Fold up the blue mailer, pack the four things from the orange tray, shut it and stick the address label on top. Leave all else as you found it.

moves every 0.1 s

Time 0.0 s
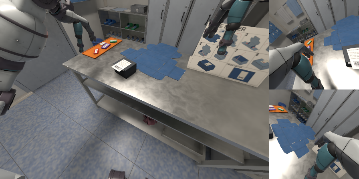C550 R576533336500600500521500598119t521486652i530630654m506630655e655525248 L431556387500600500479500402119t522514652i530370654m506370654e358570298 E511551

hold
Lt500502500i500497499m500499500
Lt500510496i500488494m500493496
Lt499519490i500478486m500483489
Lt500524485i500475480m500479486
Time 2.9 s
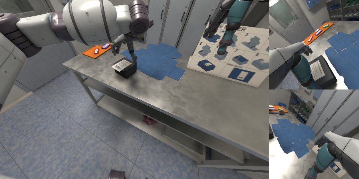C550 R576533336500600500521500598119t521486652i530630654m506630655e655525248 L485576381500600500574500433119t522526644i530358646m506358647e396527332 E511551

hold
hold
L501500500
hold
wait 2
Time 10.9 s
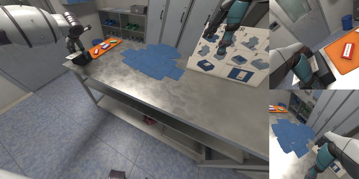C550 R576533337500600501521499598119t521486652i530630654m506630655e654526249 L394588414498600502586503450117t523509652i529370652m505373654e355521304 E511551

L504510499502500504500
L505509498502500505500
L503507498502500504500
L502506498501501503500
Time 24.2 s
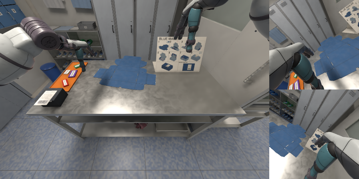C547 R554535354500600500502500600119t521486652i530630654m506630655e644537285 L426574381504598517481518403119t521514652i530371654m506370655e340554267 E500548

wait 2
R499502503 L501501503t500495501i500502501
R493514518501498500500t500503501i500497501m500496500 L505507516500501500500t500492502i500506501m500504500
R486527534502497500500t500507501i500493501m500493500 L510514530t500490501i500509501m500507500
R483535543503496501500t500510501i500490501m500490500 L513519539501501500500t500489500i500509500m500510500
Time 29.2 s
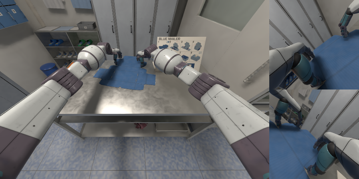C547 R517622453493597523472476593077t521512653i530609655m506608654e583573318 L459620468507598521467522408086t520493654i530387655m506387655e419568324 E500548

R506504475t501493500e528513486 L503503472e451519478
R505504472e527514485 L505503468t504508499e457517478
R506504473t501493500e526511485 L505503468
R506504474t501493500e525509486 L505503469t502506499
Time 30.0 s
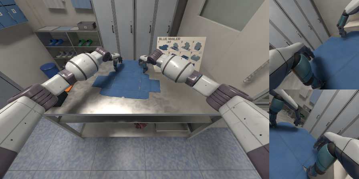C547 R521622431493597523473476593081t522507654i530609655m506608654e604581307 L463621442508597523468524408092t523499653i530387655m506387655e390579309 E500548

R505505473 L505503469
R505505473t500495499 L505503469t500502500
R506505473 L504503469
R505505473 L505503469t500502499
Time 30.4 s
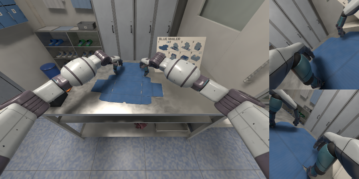C547 R523622420493597523473476593081t522507653i530609655m506608654e612582301 L464621428508597523468524408091t522498654i530387655m506387655e381582302 E500548

R506505473 L505503468e482505484
R505505473t499496500 L505502468e482504484
R505505473 L505502468t501502500e484504484
R506505473 L505502469t501502500e486504485
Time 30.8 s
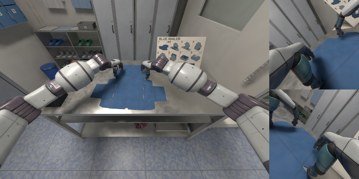C547 R525622408493597523472476593080t521508653i530609655m506608654e619584295 L466621415508597523468524408091t521498653i530387655m506387655e374584296 E500548

R505505473 L505502469e486504485
R506505472 L505501469e487504485
R505505472 L505501469e488504485
R505505473t501494500 L505501469e488503486
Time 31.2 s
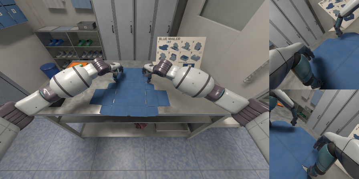C547 R526622397493597523472476593080t520508653i530609655m506608654e626584288 L467621402508597523468524408091t521498653i530387655m506387655e369586289 E500548

R505505473 L505501469e489503487
R506505473 L505502469t501501500e489502487
R505505473 L505501470
R505505474t501494500 L505501471
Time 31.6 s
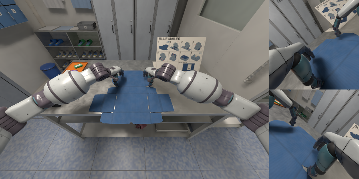C547 R528621386493597523472476593080t521508653i530609655m506608654e632584282 L469621388508597523468524408090t521497653i530387655m506387655e364586284 E500548

R504506477 L504501476
R503506481 L504501481
R503506484t501493500 L503501483
R503506486 L503501484
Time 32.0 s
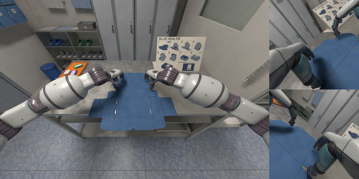C547 R530621378493597523472476593079t522509654i530609655m506608654e636584277 L470621379508597523468524408090t522497653i530387655m506387655e361588280 E500548

R502505490 L502501490
Rt500492499
Rt500492499 Lt500501501
R500506499 L500501501
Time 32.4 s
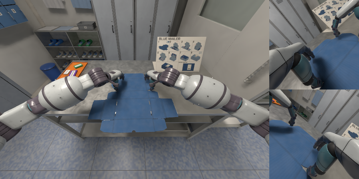C547 R530621377493597523472476593081t522508653i530609655m506608654e637584276 L471621378508597522468524408091t522498654i530387655m506387655e361588279 E500548

hold
L500502501t500501500e499497499
R501506499 Le499496499
R501507499e500499495 L500503501t500501499e500496497
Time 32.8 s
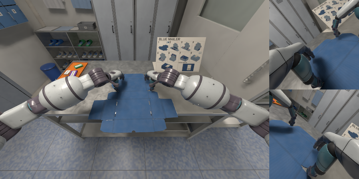C547 R530622377493597523472476593081t522507653i530609655m506608654e637585276 L471622378508597522468524408091t522498654i530387655m506387655e361588279 E500548

Re499498495 L500503500e500496496
R500507499e499496495 Le501494496
Rt499494500e499495494 L500503500e501492495
Re498493493 Le502490495
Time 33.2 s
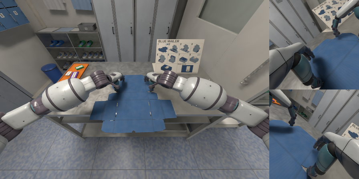C547 R530628378493597523472476593081t522507653i530609655m506608654e636587277 L471627379508597522468523408090t522497653i530387655m506387655e361590280 E500548

R500508499e498492492 L500503501e502489494
Re497490492 Le502488494
Re497489492 Le503487493
R501509499e497488491 L500504500e503486493
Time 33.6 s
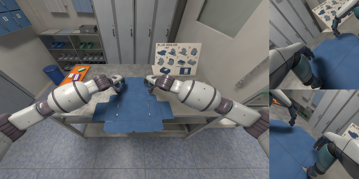C547 R530637381493597522472476593081t521507653i530609655m506608654e635590278 L471636382508597522468523408090t521498653i530387655m506387655e362594280 E500548

Re496488491 Le503485493
Re496489491 Le504486492
Re495489491 L500504500t500501500e505486492
Re494488491 Le505485492
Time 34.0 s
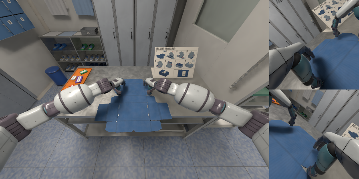C547 R530647385493597522472477593081t521507653i530609655m506608654e633594280 L471647386508597522468523408089t521497653i530387655m506387655e364597282 E500548

Rt499494499e494487490 Le506485492
Rt499495499e493487490 Le507484492
R501509498e492486490 Le507483492
R501508498501500500500e492486490 Lt500502500e508483492
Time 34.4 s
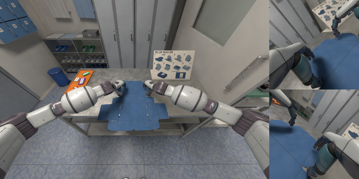C547 R530659392493597522472477593081t521507653i530609655m506608654e630598283 L471658393508597522468523408090t521497653i530387655m506387655e367601286 E500548

Re491486490 Le508483492
R500507499e491487491 L500503500e508484492
Re492489491 Le507487493
R501506499e493493492 L500502500e506490494
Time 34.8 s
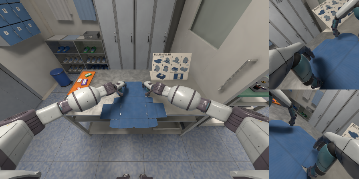C547 R530668399493597522472477593081t521507653i530609655m506608654e626600289 L471668400508597522468523408090t521497653i530387655m506387655e371603291 E500548

Rt500496500e495495493 Le505493495
R501505500 L499501501
R501504500e498499495 Lt501503500e502497497
hold
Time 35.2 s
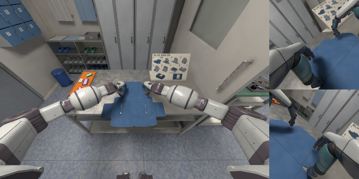C547 R530672402493597522472477593081t521508653i530609655m506608654e625600291 L471671403508597522468523408089t521496653i530387655m506387655e372603293 E500548

hold
R500505499
Rt500497501 L500501501
hold
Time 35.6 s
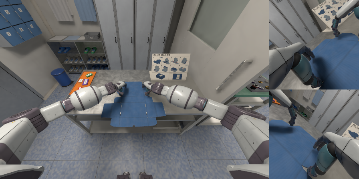C547 R530672402493597522472477593080t521508653i530609655m506608654e625600291 L471671404508597522468523408089t521496654i530387655m506387655e372603293 E500548

R501504501 L500500501t501504499
R500491501 L497490496501499500500
R499472502501500500500 L493476488501498500500
R490457513497502499500t501499500 L486473475502495500500
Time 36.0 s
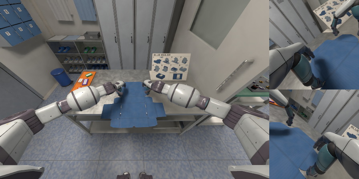C547 R530664402493597521473478593084t521504654i530609655m506608654e626598290 L469665399507597523470524408092t522500653i530387655m506387655e369602290 E500548

R480457525490504498500t500502500 L479484459502493500500t500499500e474495469
R469466534483506496500t500503500 L474500449500491499500t499498501e472498462
R464469542481507495500 L472501451500491499500e473498461
R462470545480507495500 L473501451500491500500e474496462
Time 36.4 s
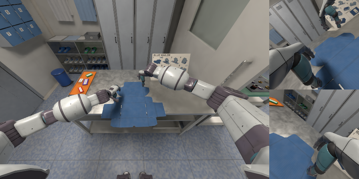C547 R518650418499600498481502598081t521507654i530609655m506608654e611587311 L458663379505597525482525405091t521498653i530387655m506387655e358601276 E500548

R464471543480507495500 L474501450500491501500t500499500e476493463
R468471539482507496500 L477499453500492500500e479491467
R472474534485506496500 L480499458499493500500
R475482528487505496500 L481502462499493500500
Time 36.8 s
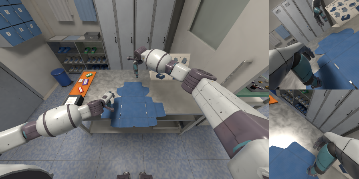C547 R505639433502596471491529595081t521507654i530609655m506608654e579575330 L448663361502597525494526404090t521497653i530387655m506387655e348597262 E500548

R484488519493504498500 L482504466500494501500
R494495508 L483509468500494501500
R502502501501500499500 L490515477499496500500
L498516491
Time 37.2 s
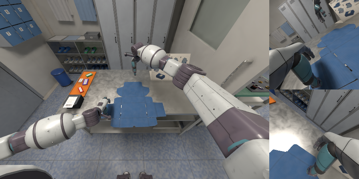C547 R502637436502594467493533594081t521507654i530609655m506608654e566570334 L442667350501597526500526403090t521497653i530387655m506387655e343596252 E500548

L500513500e502503501
L500509501e501501503
L499505501
L500504500
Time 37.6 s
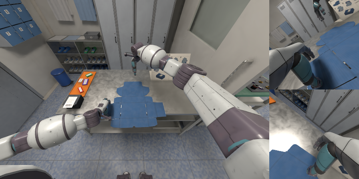C547 R502637436503594467493533594081t521507654i530609655m506608654e567570334 L442670349501597525500525403091t522498653i530387655m506387655e344596252 E500548

R501500499 L500505500
L500506500
L500506500
L500506500
